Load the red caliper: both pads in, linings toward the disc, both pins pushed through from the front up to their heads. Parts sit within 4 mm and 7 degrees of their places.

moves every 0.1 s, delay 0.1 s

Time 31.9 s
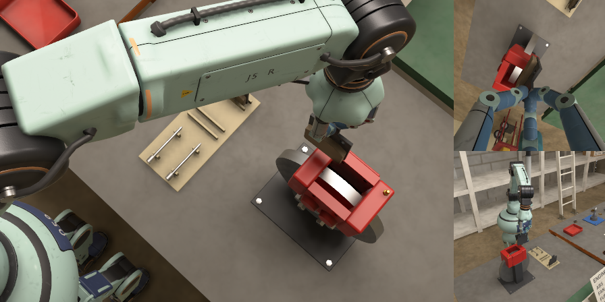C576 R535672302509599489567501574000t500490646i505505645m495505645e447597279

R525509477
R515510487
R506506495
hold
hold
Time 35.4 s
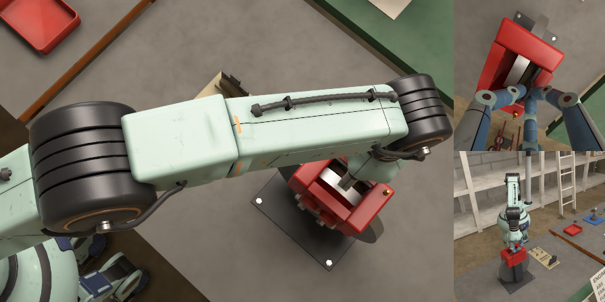C576 R547698293503600498568500574008t500485646i508507645m492507646e464613275

Rt500494501m491504501
Ri505502501
Rm498500500
Rt500501500
Ri501500500m499500500
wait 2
R500492500t500499500i501501500m499501500
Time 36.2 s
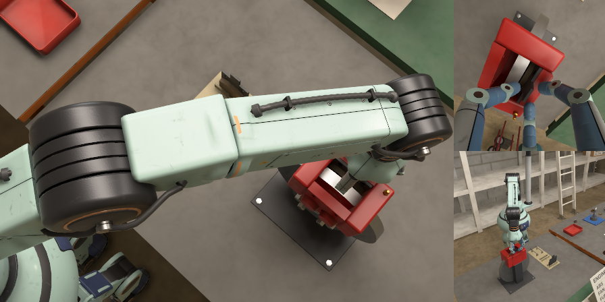C576 R547698293503600498568500574030t500477647i519511646m480511647e464613275

R499483501500499500500
R493476506500493500500
R484475514500486500500
R475484523500478501500
R468495529499471502500
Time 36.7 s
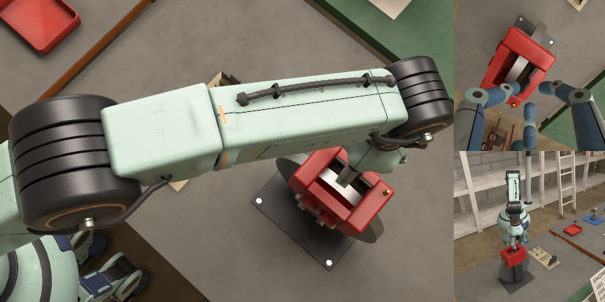C576 R543688298503600498556500583032t500476647i520512646m479512647e458606277

R466502531499468502500
R468504531500468501500
R469508531500468501500
R471513531500468502500
R473518530500468502500
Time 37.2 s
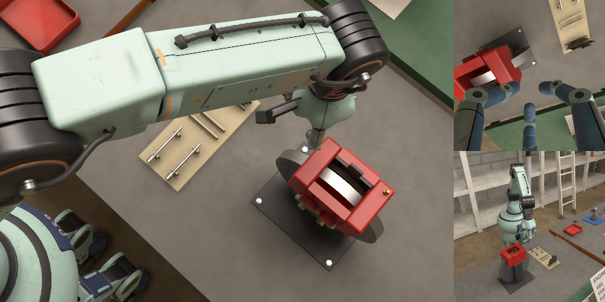C576 R526690313503600498505501600032t500476647i520512646m479512647e449600282

R475521530500468501500
R477524529500468501500
R478526529500468501500
R478527529500468501500
R478527529500468501500
